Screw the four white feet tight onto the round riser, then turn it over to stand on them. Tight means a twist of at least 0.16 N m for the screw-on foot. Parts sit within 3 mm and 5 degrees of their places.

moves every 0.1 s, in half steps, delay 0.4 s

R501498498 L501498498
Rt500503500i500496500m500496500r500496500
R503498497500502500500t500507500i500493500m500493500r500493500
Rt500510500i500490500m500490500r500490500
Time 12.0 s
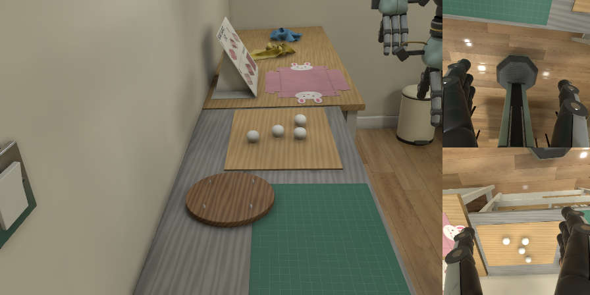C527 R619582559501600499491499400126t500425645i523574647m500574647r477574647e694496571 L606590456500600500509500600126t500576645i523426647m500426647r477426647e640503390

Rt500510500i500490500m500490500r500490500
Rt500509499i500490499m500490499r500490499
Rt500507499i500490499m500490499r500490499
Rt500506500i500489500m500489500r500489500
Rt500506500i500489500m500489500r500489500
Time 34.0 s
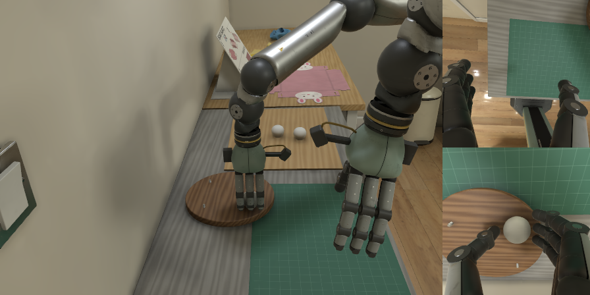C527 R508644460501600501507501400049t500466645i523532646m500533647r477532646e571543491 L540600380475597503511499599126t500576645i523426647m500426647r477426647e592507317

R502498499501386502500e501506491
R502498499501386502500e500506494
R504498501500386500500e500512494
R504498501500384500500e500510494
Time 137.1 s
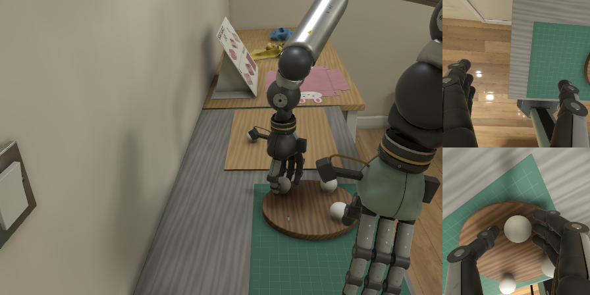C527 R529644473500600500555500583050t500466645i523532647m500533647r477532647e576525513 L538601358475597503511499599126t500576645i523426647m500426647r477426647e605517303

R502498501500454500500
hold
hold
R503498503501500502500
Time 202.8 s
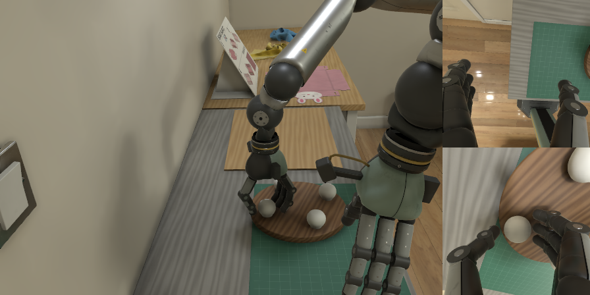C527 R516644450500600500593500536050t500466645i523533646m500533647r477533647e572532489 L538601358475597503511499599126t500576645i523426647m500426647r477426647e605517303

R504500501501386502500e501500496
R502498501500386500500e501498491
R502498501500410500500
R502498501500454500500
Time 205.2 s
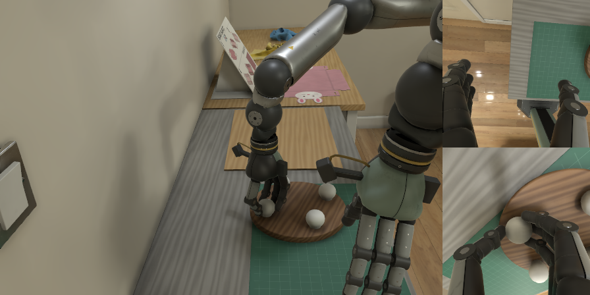C527 R516645450500600500569500573035t500477644i523516644m500529647r477518645e571545494 L538601358475597503511499599126t500576645i523426647m500426647r477426647e605517303

R506500506500612500500t500510497m500486497e502510501
R506500506498616501500t500509497m500487497r500499500e501510504
R508500506498614501500i500501500e499506504
R507500504500612500500t500508498m500488498r500500499e501500498
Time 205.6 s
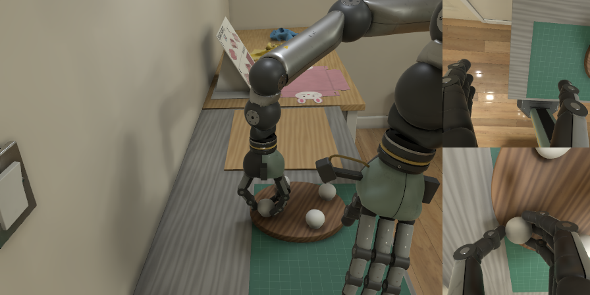C527 R515645451500600500600500492035t500477644i523517645m500529647r477518645e571550495 L538601358475597504511499599126t500576645i523426647m500426647r477426647e605518303

R509500501499610498500t500507498m500487498e500498494
R509500501498612499500m500486497r500500499e500504500
R509500501498614501500t500508498r500500501e501502502
R508500500500612500500e502494493
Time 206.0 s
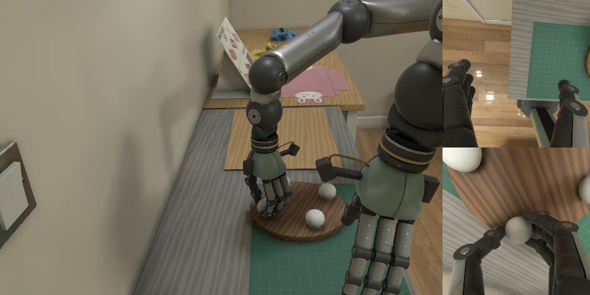C527 R516645452499600500559500419035t500476644i523518645m500529647r477519645e571551497 L538601358475597503511499599126t500576645i523426647m500426647r477426647e605517303

R508500498500614500500t500509497i500499500r500499500e501492489
R508500498498612499500e498500494
R508500498498612499500t500508498e501504496
R507500496498612501500e498498492
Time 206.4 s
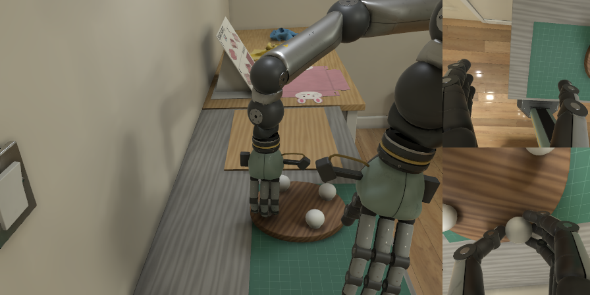C527 R517645452499600500469500405035t500476644i523518645m500529647r477520645e571551498 L538601358475597503511499599126t500576645i523426647m500426647r477426647e605517303

R505498494500612500500e499504490
R503500495498616499500 Le496500501
R503500497498604499500t500507498i500501500
R504500499500560500500
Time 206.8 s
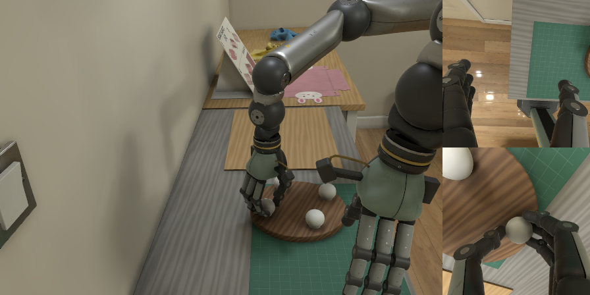C527 R517645451500600500408500460035t500477644i523518645m500530647r477520645e571550498 L538601358475597503511499599126t500576645i523426647m500426647r477426647e605518303

R504500499500520500500
Ri500499500
R504498501i500499500
Rt500505499m500491498
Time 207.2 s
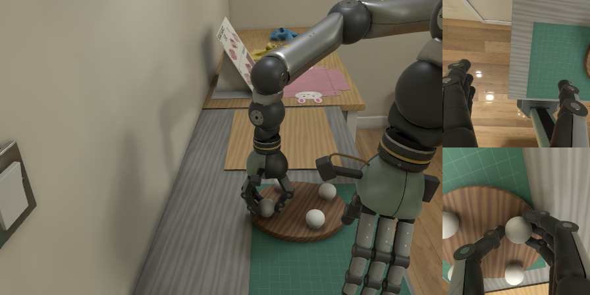C527 R517645451500600500407500536035t500476644i523518645m500529647r477519645e571551497 L538601358475597503511499599126t500576645i523426647m500426647r477426647e605517303

R504498501500500500500t500501500i500501500m500498500r500499500
Rt500499500m500501500r500501500
Re497492490
R502500501500490500500t500499500i500502500r500501500
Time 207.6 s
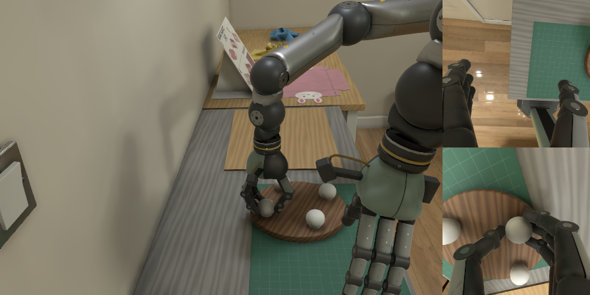C527 R517645450500600500408500539035t500476644i523518645m500529647r477519645e571552497 L538601358475597503511499599126t500576645i523426647m500426647r477426647e605518303

R502498499500470500500t500498500m500500499r500502500
R502498501501444502500t500496500i500504500m500503500r500505500
R503496503501412502500t500492500i500510500m500507499r500511500e499478496
R501496504500392500500t500492500i500510501r500511501
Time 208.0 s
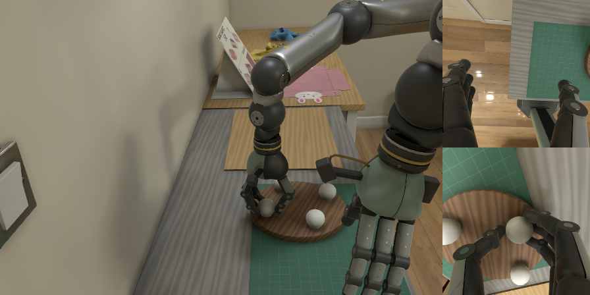C527 R518645450500600500408500539039t500475645i523519645m500532647r477520645e571551497 L538601358475597503511499599126t500576645i523426647m500426647r477426647e605518303

R499498504500382500500i500508501m500502500r500507501
R499498504500380500500i500505501m500499500
R500498506500384500500m500497500
R499498504501388502500m500496500
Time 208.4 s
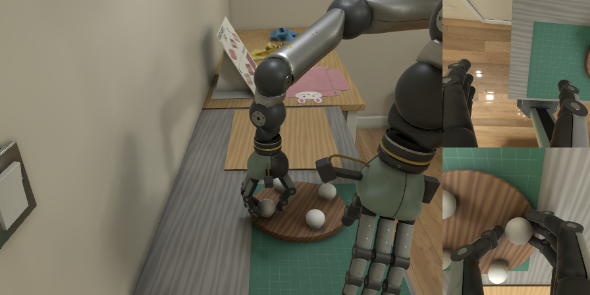C527 R518645451499600500401499490048t500470645i523526646m500536647r477527645e571548497 L538601358475597503511499599126t500576645i523426647m500426647r477426647e605518303

R499498502501384502500e501472483
R501498502502382501500
R501496502502382501500
R502498501500382500500m500499500e504472478
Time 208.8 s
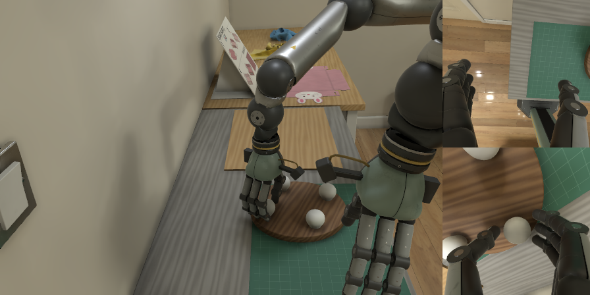C527 R517645451500600500445500417052t500466645i523532647m500536647r477532646e571543495 L538601358475597503511499599126t500576645i523426647m500426647r477426647e605518303

R502498501500384500500
R501498502501384502500
R500498500501388502500e502494485
R502498501500390500500e500504492
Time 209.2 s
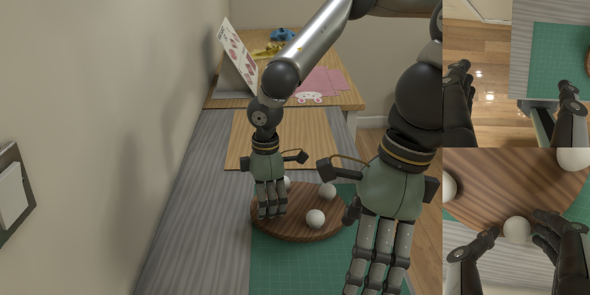C527 R516645451499600500529500404050t500466645i523532647m500533647r477532646e571536492 L538601358475597503511499599126t500576645i523426647m500426647r477426647e605517303

R502498501500390500500e499508496
R502498499501388502500e499508496
R504500499501386502500e498510494
R504498501502384501500e499508496
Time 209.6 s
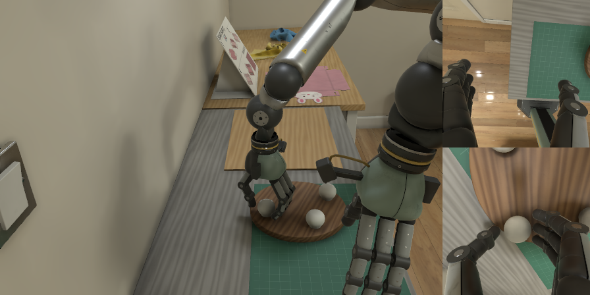C527 R516645451499600500587500451049t500466645i523532647m500533647r477532646e572531489 L538601358475597503511499599126t500576645i523426647m500426647r477426647e605517303

R502498501502386501500e499506498
R502498501501388502500e499506496
R504498501500390500500e501500496
R504498501500386500500e500502494
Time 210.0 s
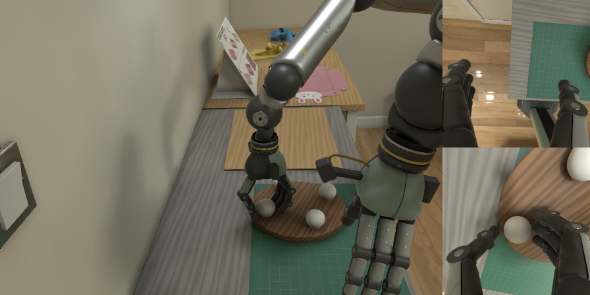C527 R516645451500600500591500542049t500466645i523532647m500533647r477532646e572532489 L538601358475597503511499599126t500576645i523426647m500426647r477426647e605517303

R504498501501384502500e499504496
R504498501501386502500e499504496
R503498503501408502500
R503498503500454500500e500502494
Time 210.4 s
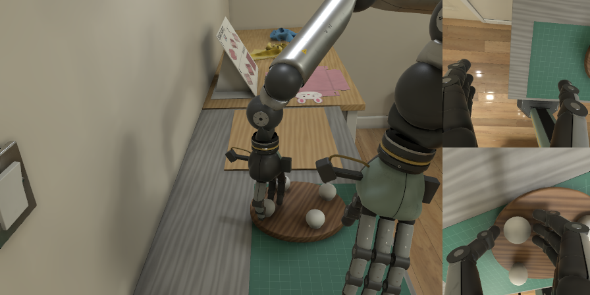C527 R516645451500600500529500596049t500466645i523532647m500533647r477532646e572532489 L538601358475597503511499599126t500576645i523426647m500426647r477426647e605518303

R502498501500486500500
hold
hold
R502498501500502500500t500503500i500497500m500497500r500497500
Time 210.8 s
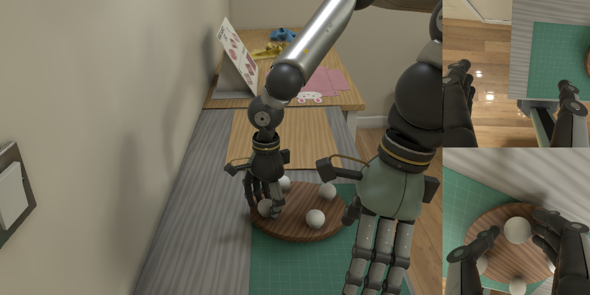C527 R517645451499600500457500591049t500466645i523532647m500533647r477532646e572531489 L538601358475597503511499599126t500576645i523426647m500426647r477426647e605517303

R502498501500504500500t500506500i500493500m500493500r500494500e497516497
R502498501500504500500t500509500i500495500m500490500r500491500e496520501
R501498504500504500500t500505500i500495500m500499500r500495500e497518503
Rt500505500i500495500r500496500e498512501
R502498501500506500500t500504499i500497499m500495499r500499500
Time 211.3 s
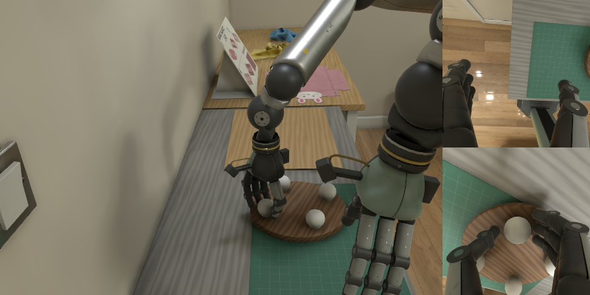C527 R517645451500600500456500590049t500466645i523532647m500533647r477532646e572531489 L538601358475597503511499599126t500576645i523426647m500426647r477426647e605517303

R502498501500526500500t500514496i500493498m500488497r500494498e497522503
R501498502500550500500t500523491i500489497m500483496r500489497
R501500504500580500500t500524490i500490497m500482495r500489497
R499500504500604500500t500523491i500492498m500479495r500491498
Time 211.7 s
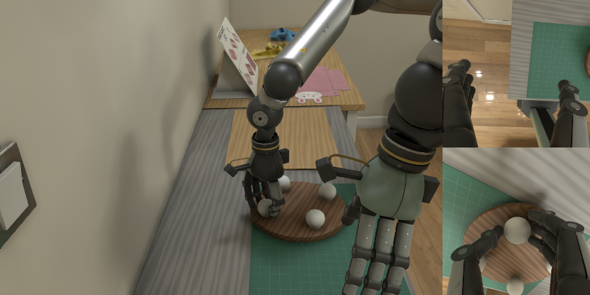C527 R517645451500600500458500591040t500472645i523525647m500530647r477525646e571533490 L538601358475597503511499599126t500576645i523426647m500426647r477426647e605517303

R499500502498616501500t500520493i500497499
R499500502498616501500t500517494i500500501m500480495r500493498
R499500504499616498500t500515495i500502501m500483496
R499500504498618499500t500514496i500502501m500484497r500494499
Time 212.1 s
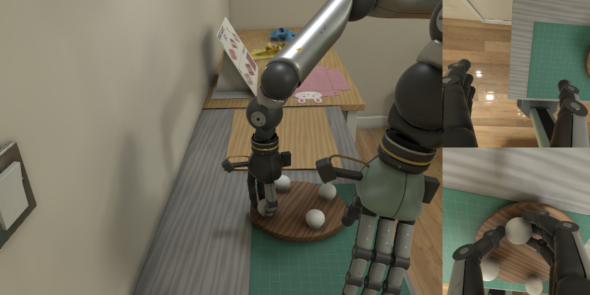C527 R516645451500600500493500600035t500476644i523516644m500529647r477520645e571538492 L538601358475597503511499599126t500576645i523426647m500426647r477426647e605517303

R501500504498618501500t500513496i500502501m500483496r500495499
R502500506500616500500t500512497m500484497
R502500506500618500500t500510497i500502501m500486497r500495499e501520498
R504500505500614500500t500509497i500502500r500496499e502508499
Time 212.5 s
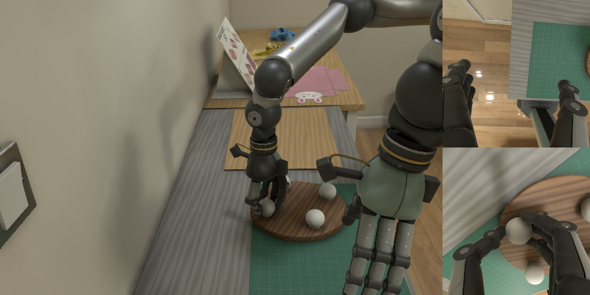C527 R515645451500600500571500570035t500477644i523515644m500530647r477520645e571545493 L538601358475597503511499599126t500576645i523426647m500426647r477426647e605517303

R504500505499612502500t500508498m500487498
R504500505499612502500m500486497r500497499e499506504
R504500505500612500500m500484496e501502496
R505500503500614500500e501500496
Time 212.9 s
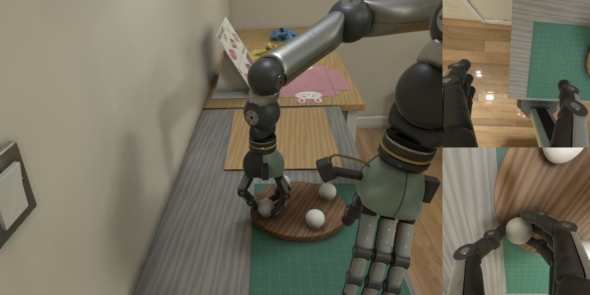C527 R515645452501600500600499499036t500477644i523516645m500530647r477520646e571550495 L538601358475597503511499599126t500576645i523426647m500426647r477426647e605517303

R506500500498610501500e498500501
R506500500498614501500e500500500
R506500500498616501500e499500498
R506500500499614498500e501496491
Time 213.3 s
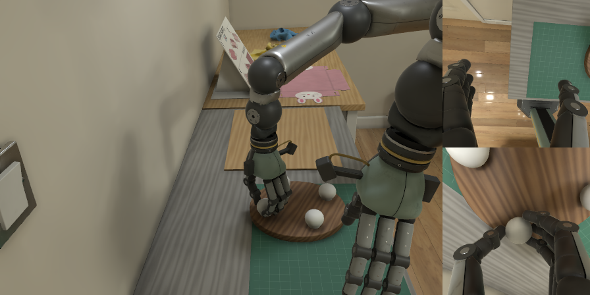C527 R516645453500600500556500417036t500476644i523518645m500530647r477520646e571551497 L538601358475597503511499599126t500576645i523426647m500426647r477426647e604517303

R506500500499612498500e501498491
R506500498500612500500e500502492
R506500498498612501500e499498496
R506500498498612501500e501498496
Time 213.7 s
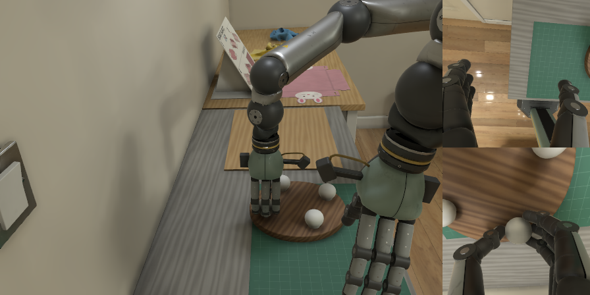C527 R517645452500600500476500403036t500476645i523518645m500529647r477520646e571550498 L538601358475597503511499599126t500576645i523426647m500426647r477426647e605518303

R504500499498614501500e498504494
R503500497500616500500
R504500499500604500500
R504500501500560500500
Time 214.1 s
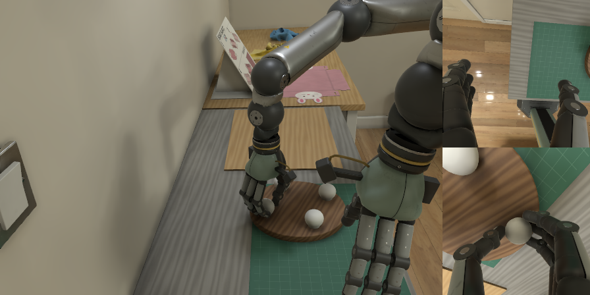C527 R517645452500600500411500454036t500476645i523518645m500529647r477520646e571550497 L538601358475597503511499599126t500576645i523426647m500426647r477426647e605518303

R504500501500518500500
hold
hold
R505498503498500501500t500506498m500491498r500498499
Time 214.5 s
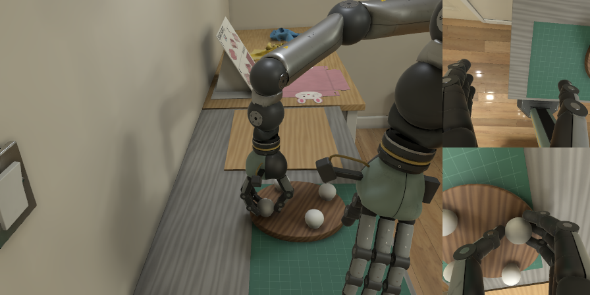C527 R517645451500600500406500534036t500476645i523518645m500529647r477520646e571552497 L538601358475597503511499599126t500576645i523426647m500426647r477426647e605518303

Rt500501500m500498500r500499500
Rt500499500m500501500r500501500e498494494
R504500501500494500500i500501500
R504500501500474500500t500499500i500502500r500501500e496484489
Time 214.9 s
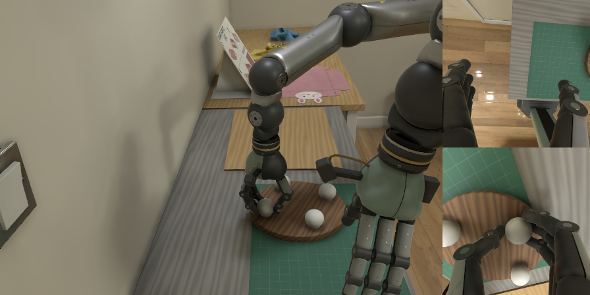C527 R517645451500600501409500542036t500476645i523518645m500529647r477520646e571553496 L538601358475597503511499599126t500576645i523426647m500426647r477426647e605518303

R504498501500450500500t500499500i500502500m500500499r500501500
R502496501500420500500t500496500i500504500m500503500r500504500
R501496504500396500500t500492500i500510501m500507499r500510500
R499498504501388502500i500511501m500505499r500512500e499472490
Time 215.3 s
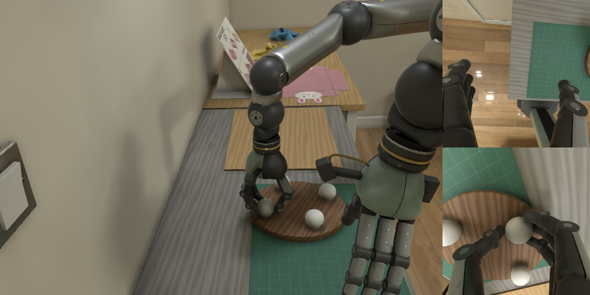C527 R517645451500600500409500541040t500474645i523519645m500532648r477521646e571552497 L538601358475597503511499599126t500576645i523426647m500426647r477426647e605517303

R500498506501384502500m500502500r500508501
R501498504500384500500t500497500i500505501m500499500r500503501
R499496502500382500500m500497500
R499498502501382502500m500497500
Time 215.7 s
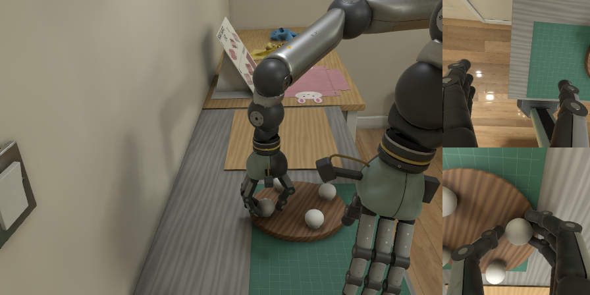C527 R517645451500600500401500487045t500471645i523523645m500534647r477525646e571547496 L538601358475597503511499599126t500576645i523426647m500426647r477426647e605517303

R499498504501380502500m500497500
R501498504502380499500
R501496502502382499500e504470472
R502498499500384500500
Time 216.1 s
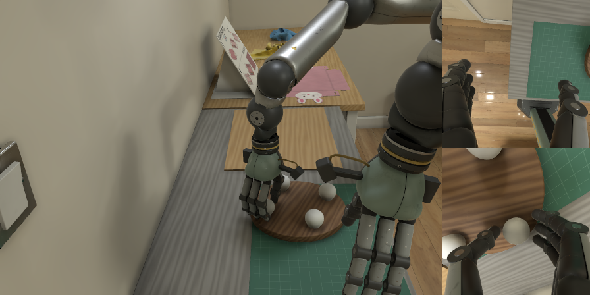C527 R517645452500600500446500416052t500466645i523532647m500536647r477533647e571541494 L538601358475597503511499599126t500576645i523426647m500426647r477426647e605518303

R502498501500386500500
R502500501501386502500e500502492
R500498500501388502500e499506496
R502498501500386500500e499508496
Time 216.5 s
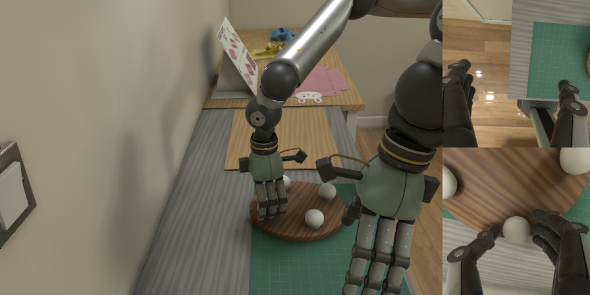C527 R516645452500600500533500405049t500466645i523532647m500533647r477533647e571535491 L538601358475597503511499599126t500576645i523426647m500426647r477426647e605518303

R502498499500388500500e500504494
R502498499500388500500e499506498
R502496499501388502500e499506496
R504498501501388502500e499506496
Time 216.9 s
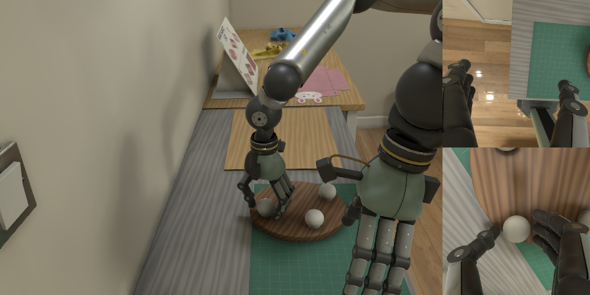C527 R516645452500600500593500462049t500466645i523532647m500533647r477533647e572532489 L538601358475597503511499599126t500576645i523426647m500426647r477426647e605517303

R504500501500388500500e499506498
R502498501500406500500e499506498
R502498501500454500500
hold
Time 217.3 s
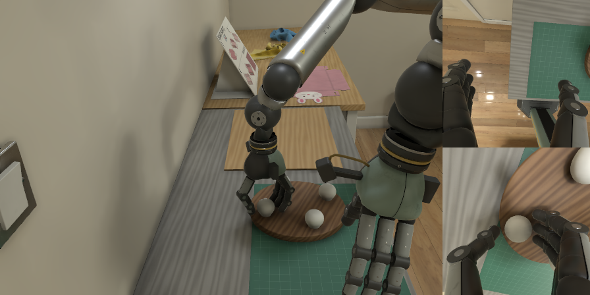C527 R516645451500600500589500545049t500466645i523532647m500533647r477533647e572532489 L538601358475597503511499599126t500576645i523426647m500426647r477426647e605517303

hold
Rt500501500i500498500m500498500r500498500
R503498503501502502500t500505500i500495500m500495500r500495500e497514505
R503498503501504502500t500508500i500491500m500492500r500491500e497516505
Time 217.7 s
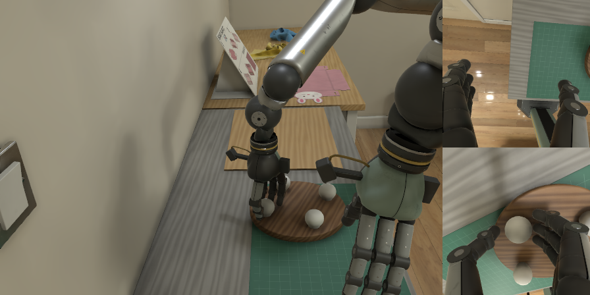C527 R516645451500600500547500588049t500466645i523532647m500533647r477533647e572533489 L538601358475597503511499599126t500576645i523426647m500426647r477426647e605517303

R503500503500504500500t500511500i500489500m500489500r500489500e498514501
R502498501500504500500t500502500i500499500m500499500r500499500e498514501
R502498499498506501500t500508497i500498498m500495498r500498498e498514501
R502500501498524501500t500517493i500494497m500489496r500494497e497524505
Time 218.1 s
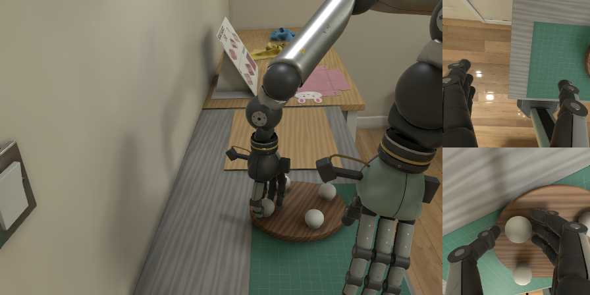C527 R516645451500600500546500589045t500468645i523529647m500531647r477530647e572533489 L538601358475597503511499599126t500576645i523426647m500426647r477426647e605517303

R501498504500550500500t500523490i500490496m500485495r500489496
R500498506500580500500t500515495i500495499m500487497r500494499
R500498506498602501500t500511497i500496500m500484497r500497500
R502496508498612501500t500514496i500495500m500482496r500497500
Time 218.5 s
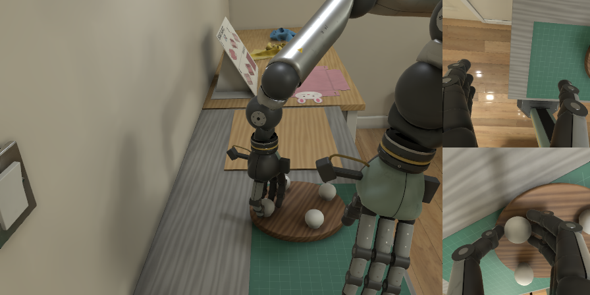C527 R516645451500600500549500587039t500473645i523524646m500529647r477525647e571535491 L538601358475597503511499599126t500576645i523426647m500426647r477426647e605517303

R502498508498612499500t500518494i500493498m500479495r500494499
R502498506499614498500t500521492i500492498r500493498e498524499
R504498505500614500500t500522491i500492497m500478494 Le495500504
R506498505500618500500t500523490i500491497m500476493r500492497
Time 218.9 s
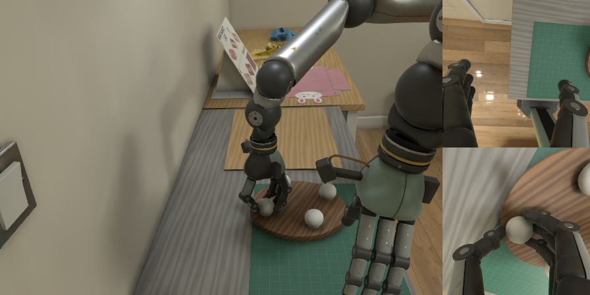C527 R515645452499600500592501539035t500477643i523519645m500530647r477518645e571541494 L538601358475597503511499599126t500576645i523426647m500426647r477426647e605517303

R507498504498618501500i500491497
R508500506498614499500e499522504
R507498504498614499500e500508500
R509498501500612500500e501500496
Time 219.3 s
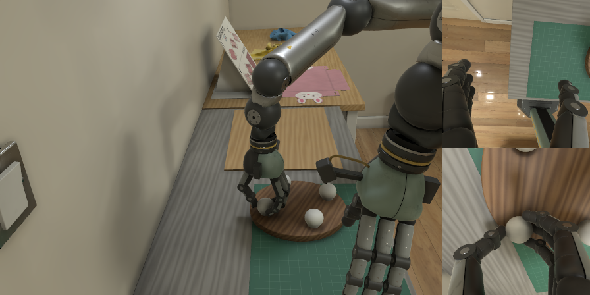C527 R515645453500600500594501465035t500477644i523517645m500530647r477517645e571546496 L538601358475597503511499599126t500576645i523426647m500426647r477426647e605518303

R508500500500612500500e500502494
R508500498498610499500e501506496
R508502498498610499500e500504494
R506502498498612501500e501498496
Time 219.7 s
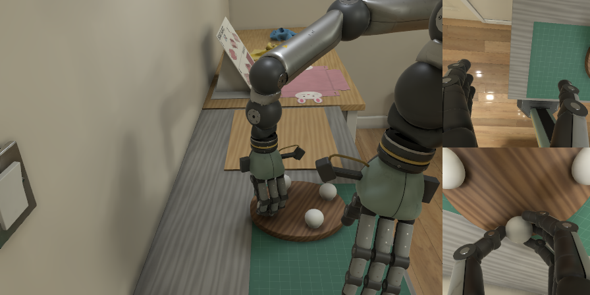C527 R516645453500600500534500406034t500478644i523517645m500530647r477516644e571549498 L538601358475597503511499599126t500576645i523426647m500426647r477426647e605517303

R505504496498612501500e498504494
R503504497498600501500e498504492
R503504495498584501500e496492489
R501506498498562501500
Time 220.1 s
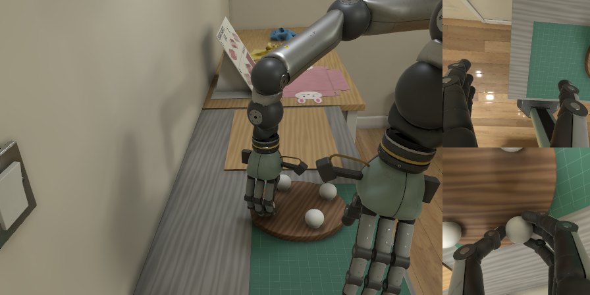C527 R517645453500600500444500417034t500478643i523517645m500530647r477516644e571549498 L538601358475597503511499599126t500576645i523426647m500426647r477426647e605518303

R501506498498548501500e498498492
R501506498498532501500
R501504498500516500500
hold
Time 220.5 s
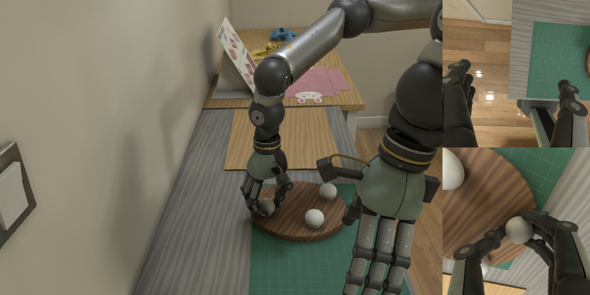C527 R518645452500600500404500472034t500478643i523517645m500529647r477516644e571548497 L538601358475597503511499599126t500576645i523426647m500426647r477426647e605518303

hold
R502496499499500502500 L493506525516512491500t500498500i500502500m500502500r500502500e489520497
R504488499498500507500 L482516551532524482500t500495500i500505500m500505500r500505500e475540499
R506476500496500514500 L474524573540528479500t500492500i500508500m500508500r500508500e461538510
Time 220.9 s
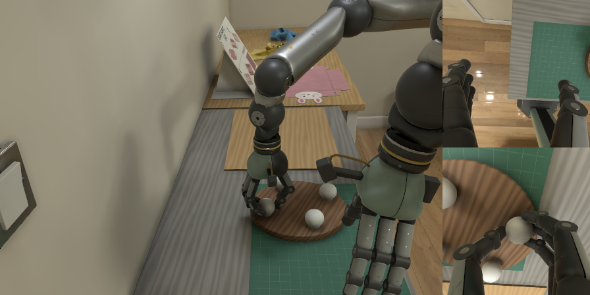C527 R518645452500600500400500491034t500478643i523516644m500529647r477516644e571547497 L538601358475597503511499599126t500576645i523426647m500426647r477426647e605518303

R510464505493500519500 L472526586542530481500t500490500i500510500m500510500r500510500e451522523
R516456510492500523500 L473528596543530483500t500490500i500510500m500510500r500510500
R519452509491502526500t500522492i500491497r500493498e516476573 L472528599543528485500t500491500i500511500m500511500r500511500
R523452508491502526500e518478566 L471532597544528487500t500493500i500511500m500511500r500511500
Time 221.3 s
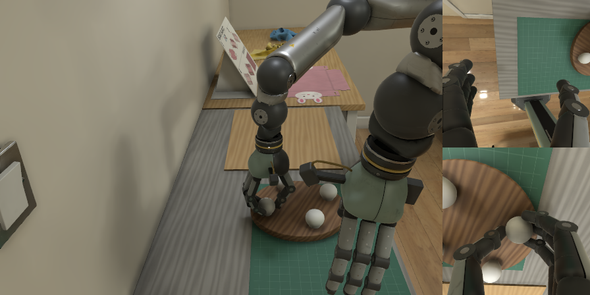C527 R518644452497600500401497490034t500478643i523516645m500530647r477516644e571547499 L535604366485597520521483596125t500572645i523430647m500430647r477430647e602522303

R525456507491500526500e521478563 L470534595546526488500t500494500i500511500m500511500r500511500
R525462505491500526500 L470534593546524488500t500494500i500511500m500511500r500511500
R523464508492500523500 L470534595549524489500t500493500i500511500m500511500r500511500
R519470509493500519500 L477538597549524489500t500492499i500511500m500511500r500511500
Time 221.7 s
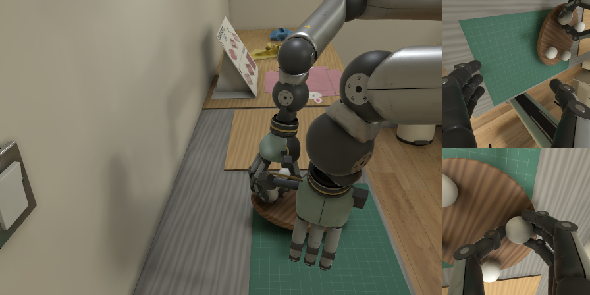C527 R520637453482598495402481491034t500478643i523517645m500530647r477516644e573542514 L530609384503588547535455582104t500562645i523441647m500441647r477441647e590526309

R517478507496500514500 L485546595549522489500t500491499i500510500m500510500r500510500
R511488503498500507500 L498550582550520491500t500490500i500505500m500505500r500505500
R504494501 L512552567546518494500t500490500i500503500m500503500r500503500
L520544550530510495500t500490500
